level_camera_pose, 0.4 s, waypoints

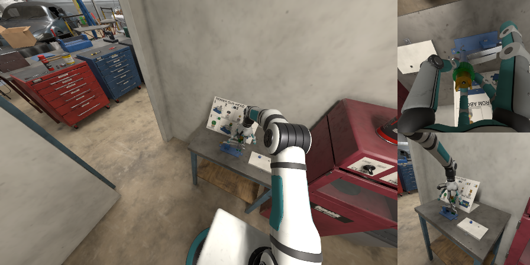R 311 752 608, 0 100 0, 5 0 100, 38, tips 0 -27 146, 95 -31 142, 16 22 147, -16 23 146, -89 -29 145. Base. Camera 922, 0 74 67, 100 0 0
R578688402500600500505500600038t500500500i500500500m500500500r500500500l500500500 B500500500

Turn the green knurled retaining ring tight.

R578688402500600500579500561023t500513494i495501502m492489494r505491496l501500500
